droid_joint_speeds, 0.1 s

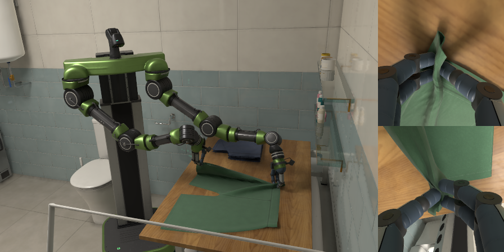R joints -52 48 61 50 -94 116, 396 368 108, -17 12 -98, 59 -78 -20, 0, tips 0 -9 144, 12 6 146, -12 5 146. L joints 47 54 39 32 -67 124, 608 713 20, 0 1 -100, 100 -5 0, 1, tips 0 5 145, 12 -14 146, -12 -14 146. Torso joints 517. Base. Camera 1908 -27 909, -91 21 -35, 24 97 -5

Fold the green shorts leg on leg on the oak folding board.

[0.08, 0.00, 0.09, 0.07, -0.06, -0.01, 1.00, 0.000, 0.000, 0.000, 0.000, 0.000, 0.000, 0.000, 0.000, 0.000, -0.03, 0.03, 0.04, -0.03, -0.04, 0.04, 1.00, 0.000, 0.000, 0.000, 0.000, 0.000, 0.000, 0.000, 0.000, 0.000, 0.001, 0.000, 0.000, 0.00]
